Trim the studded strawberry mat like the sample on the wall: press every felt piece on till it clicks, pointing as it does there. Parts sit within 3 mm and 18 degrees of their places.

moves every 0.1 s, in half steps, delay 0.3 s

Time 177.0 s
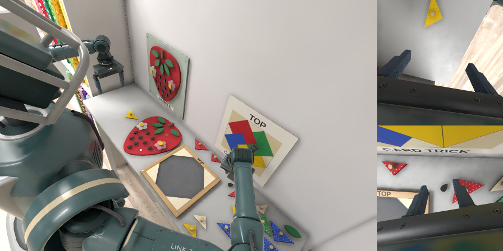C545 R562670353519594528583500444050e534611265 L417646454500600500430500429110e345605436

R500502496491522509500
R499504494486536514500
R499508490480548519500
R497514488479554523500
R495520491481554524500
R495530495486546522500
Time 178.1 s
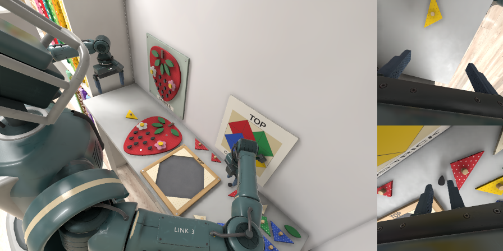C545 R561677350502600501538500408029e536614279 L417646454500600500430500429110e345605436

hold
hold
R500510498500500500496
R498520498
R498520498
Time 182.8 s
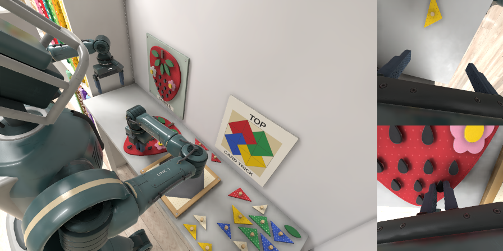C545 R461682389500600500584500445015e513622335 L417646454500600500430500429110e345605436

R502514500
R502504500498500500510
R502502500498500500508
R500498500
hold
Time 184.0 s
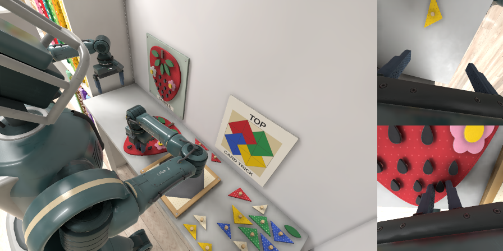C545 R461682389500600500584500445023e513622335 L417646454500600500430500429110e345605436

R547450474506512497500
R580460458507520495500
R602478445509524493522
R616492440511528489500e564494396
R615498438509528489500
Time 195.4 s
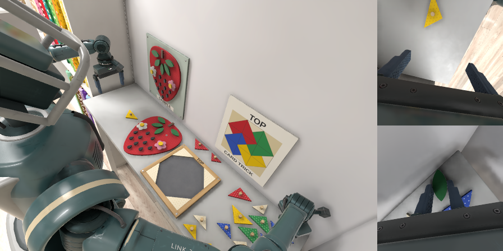C545 R611684311533594508520501402028e534613264 L417646454500600500430500429110e345606436

R490502499
R482502498500500500497
R480502498
R484500498
R490500499
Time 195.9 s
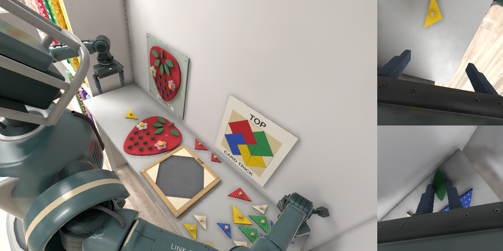C545 R610684311533594507521500402025e534613263 L417646454500600500430500429110e345606436

R496502498500500500515
hold
hold
hold
R502496502
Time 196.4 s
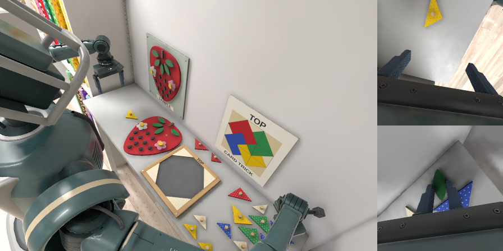C545 R607684311534594507520500402029e533612260 L417646454500600500430500429110e345606436

R508486503
R515476504
R510480503
hold
hold
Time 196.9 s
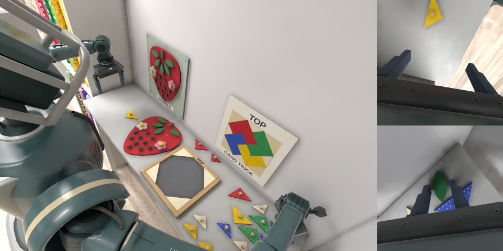C545 R608682311533594507520500402039e533612260 L417646454500600500430500429110e345606436

hold
R502512500500510500497
R502520500500518500500
R502520500500514500500
R500512500500506500473
hold
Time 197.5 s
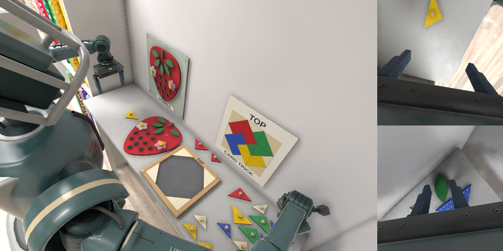C545 R609681311534594507518501402035e533612261 L417646454500600500430500429110e345606436

hold
R500502500
R500500500
R500490500
R498474502
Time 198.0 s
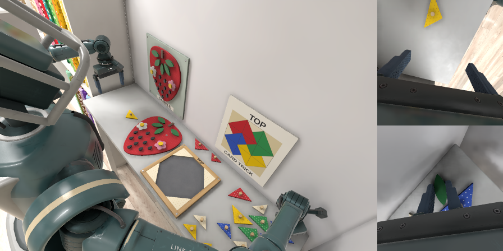C545 R609684311534594504512500401021e534613263 L417646454500600500430500429110e345606436

R486452514500494500500
R465440530500488500500
R438448554500480500500
R414468575500472500500e499482488
R404486586500466500500e500490496
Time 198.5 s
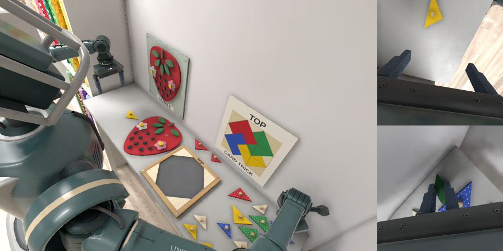C545 R608679312534594505513500401017e534611261 L417646454500600500430500429110e345606436

R400496589500464502500e503496508
R400502589500466502500e506500519
R400500589500466502500
R398500589500466500500
R398500589500466500500
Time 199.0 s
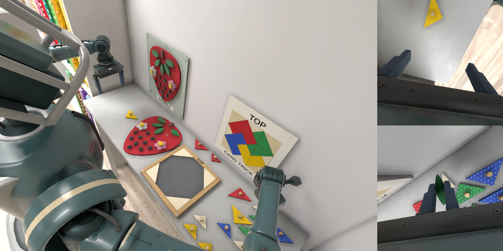C545 R586671331532594513537500407017e533607259 L417646454500600500430500429110e345606436

R398500591500466500500
R400500589500466502500
R400500587500464502500
R398500587500464500500e507498572
R398500589500466500500
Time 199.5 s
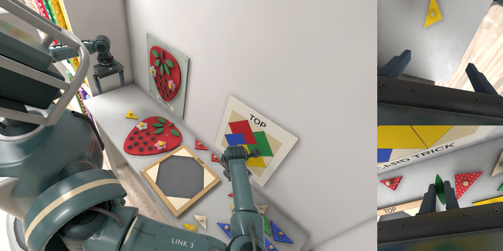C545 R560671354527594522564500423017e535608269 L417646454500600500430500429110e345606436

R398500589500466500500
R398500587500466500500
R400498587502466500500
R400498587502466502500
R398498587500466502500
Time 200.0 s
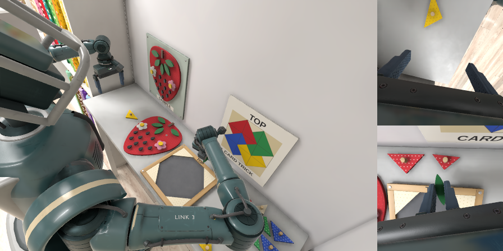C545 R534671377518594529585500447017e537609288 L417646454500600500430500429110e345606436

R398500587500466500500
R401500584502466500500
R416502573502470500500
R430504559502476500500
R452506540500484500500
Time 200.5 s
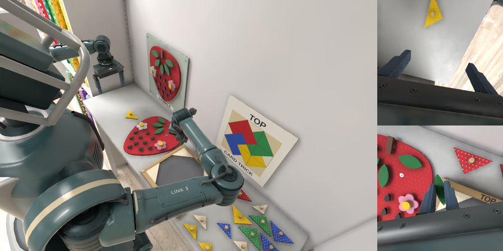C545 R507671400508594533597500475017e530611313 L417646454500600500430500429110e345606436

R471506524500490500500
R487504510
hold
hold
hold
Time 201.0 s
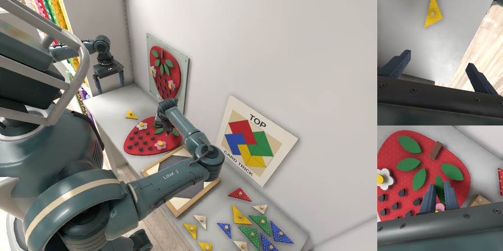C545 R491672414502594534600500494017e522612328 L417646454500600500430500429110e345606436

R497512506
R493526511
R493534511
R497532508
R498524504
R500516500
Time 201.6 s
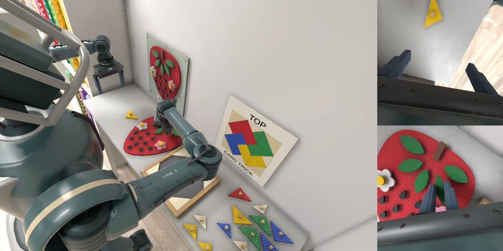C545 R490675415502594534600500494017e521614329 L417646454500600500430500429110e345606436

R500510500
R500510500
R500510500
R500512500
R500518500
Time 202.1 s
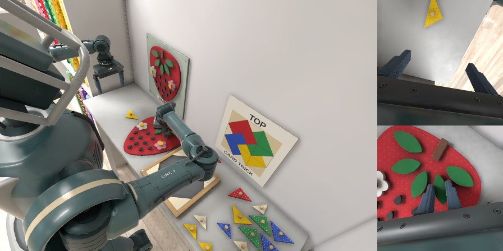C545 R489681416502594534600500494023e519617330 L417646454500600500430500429110e345606436

R500522500
hold
hold
R502512498
R502504498
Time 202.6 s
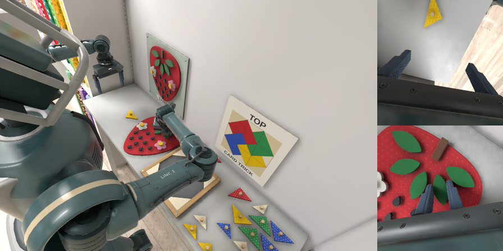C545 R489682416502594535600500494026e519617330 L416646454500600500430500429110e345606436

R500502498
hold
hold
hold
R500502500498500502510
R500502500498500502508
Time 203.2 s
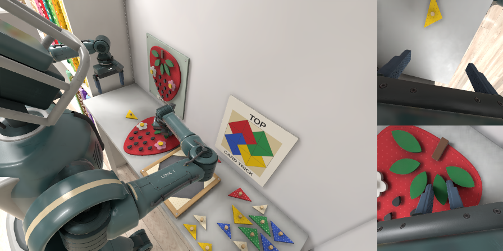C545 R489682416503594535600499494027e519617330 L417646454500600500430500429110e345606436

hold
R502500500
R502498498
R502488500
R498472498500502500500
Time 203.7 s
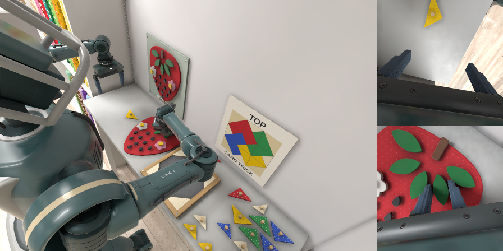C545 R489682416502594534600500495032e519617330 L417646454500600500430500429110e345606436

R483452492496510500500
R468440482490520501500
R453426473484532504500
R442418467481538506540
R437410463481540506540
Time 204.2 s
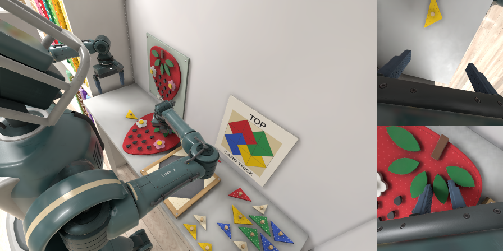C545 R487675415504595532599500489032e519614331 L417646454500600500430500429110e345606436

R439410465481540506540
R435412463481542510540
R433416464479542513540
R439434465481538510540
R446454470485534510534
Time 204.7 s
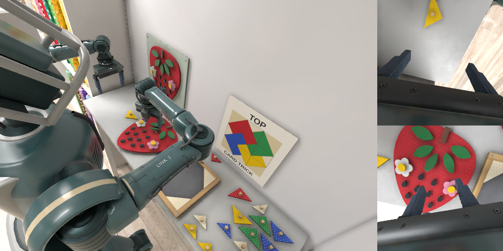C545 R472653406507599515590500456063e515602337 L417646454500600500430500429110e345606436

R459478479489524509500
R474490487493516507500
R487498493
hold
R500500500500500500500
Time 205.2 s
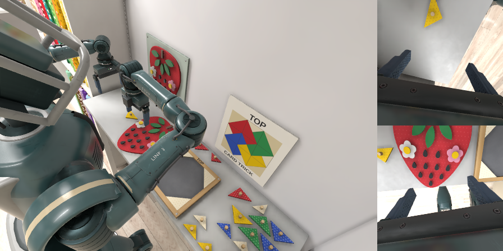C545 R459640399500600501573500432108e508595343 L417646454500600500430500429110e345606436

hold
R502502502500502500460
R510512513500506500460
R517526524500510500460
R522552534500516500460
R527576537500518500460
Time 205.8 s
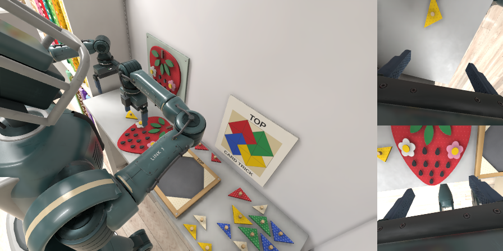C545 R458641399500600500571500430104e508595343 L417646454500600500430500429110e345606436

R527590537500518500460
R524592535500518500468
R527592537502518500500
R529586539502518500500
R529570541500520500500
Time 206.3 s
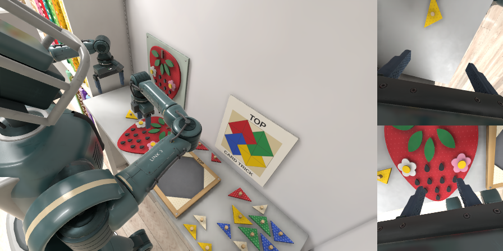C545 R464658408500600500560500420059e506603345 L417646454500600500430500429110e345606436

R527548539500520500500
R519530528502514500500
R510522513
R504512503
hold
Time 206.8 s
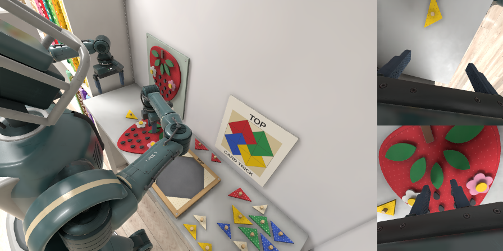C545 R471676417500600500546500411041e500613348 L417646454500600500430500429110e345606436

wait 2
R498510500500500500496
R498520498
R498520498
R500510500
hold
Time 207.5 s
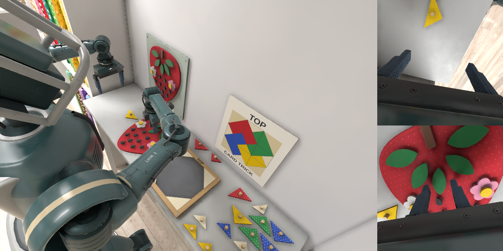C545 R472679418500600500545501411039e499614348 L417646454500600500430500429110e345606436

R498502500
R498502500500500500472
hold
hold
hold
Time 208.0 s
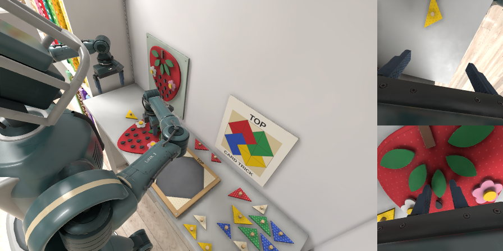C545 R472681418500600500545500411037e499616348 L417646454500600500430500429110e345606436

R500498500
R500488500
R500476500
R502464504
R501458508500498500500
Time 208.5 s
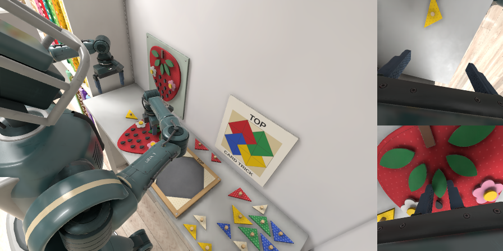C545 R472681418500600500545500411028e498616349 L417646454500600500430500429110e345606436

R500466520500494500500
R501480528500490500500
R501494526500492500500
R500502516
R501504508500498500500
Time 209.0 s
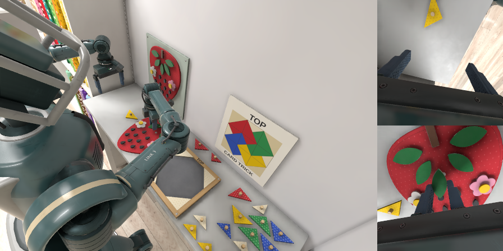C545 R472673420500600501546501411028e498611350 L417646454500600500430500429110e345606436

hold
R500502500
hold
hold
hold
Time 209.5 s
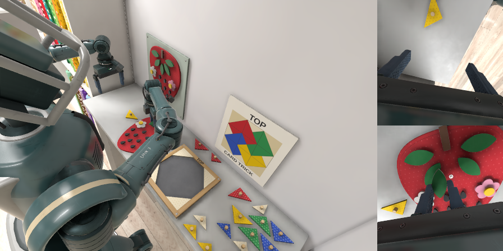C545 R472673424500600500550500413028e493611352 L417646454500600500430500429110e345606436

R506514483500490500500
R512528466500480500500
R514534464500480500500
R509532475500486500500
R503526488500492500500
R500520496
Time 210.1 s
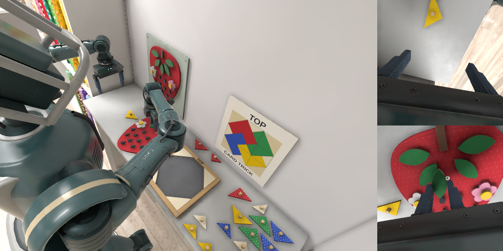C545 R473676421500600500556500417028e497613350 L417646454500600500430500429110e345606436

R500516500
R500518500
R500524500
R500528500
R500528500
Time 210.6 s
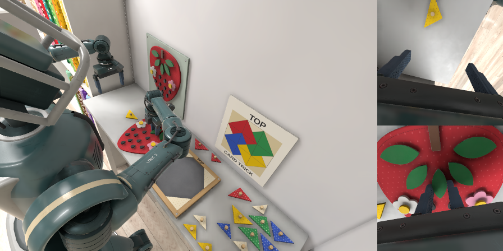C545 R474681417500600500561500421028e500616348 L417646454500600500430500429110e345606436

hold
R500518500
R500510500
R500508500
hold
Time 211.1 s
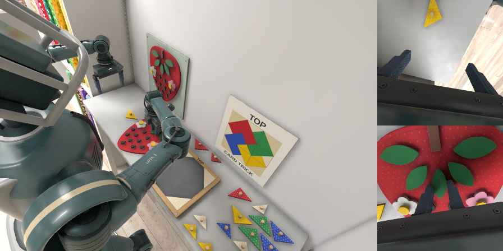C545 R474682417500600501561500421028e500616348 L416646454500600501430500429110e345606436

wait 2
R500506500
R500506500500500500510
R500504500500500500506
R500504500
hold
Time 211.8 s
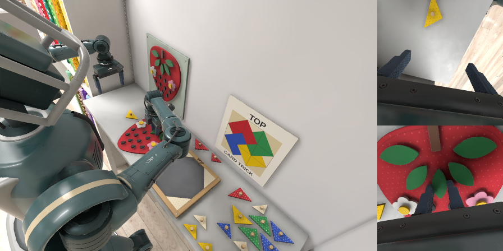C545 R474682417500600501561500421028e500616348 L417646454500600500430500429110e345606436

R500498500
R500492500
R500482500
R500468500
R500456498500500500540
R492458487500500500540
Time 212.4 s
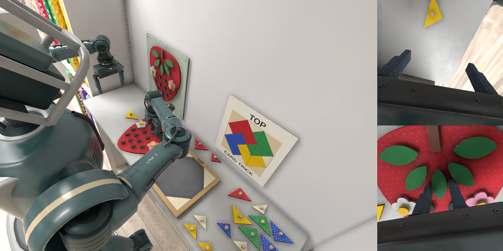C545 R474682417500600500561500421034e500616347 L417646454500600500430500429110e345606436

R485462474500500500540
R477452460498500500540
R472432453498500500540e530476478
R470418451500500500540e528466481
R472412451500500500539
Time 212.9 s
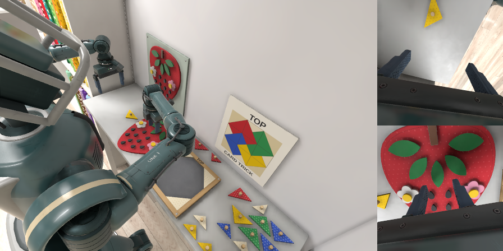C545 R473672415500600501561501421053e504611346 L417646454500600500430500429110e345606436

R472414451
R470416451
R472434453
R475452459
R480472468
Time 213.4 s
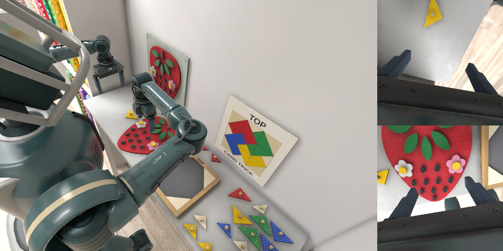C545 R466652403500600501561501421098e510601342 L417646454500600500430500429110e345606436

R487488477
R495496489
R498500496
hold
hold
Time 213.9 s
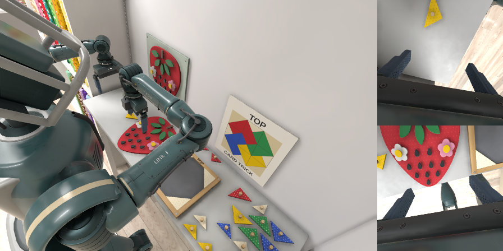C545 R460640393500600501561501421110e512595339 L417646454500600500430500429110e345606436

R500500500
hold
hold
hold
hold
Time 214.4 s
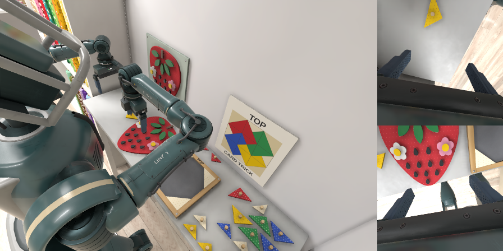C545 R460640392500600501561500421110e512595339 L417646454500600500430500429110e345606436

hold
hold
hold
hold
hold
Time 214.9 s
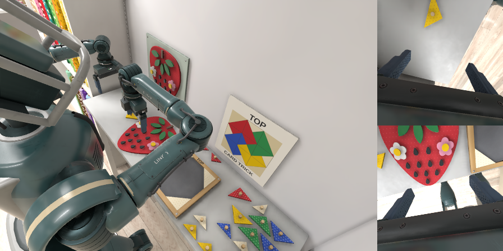C545 R460640392500600501561500421110e512595339 L417646454500600500430500429110e345606436

done
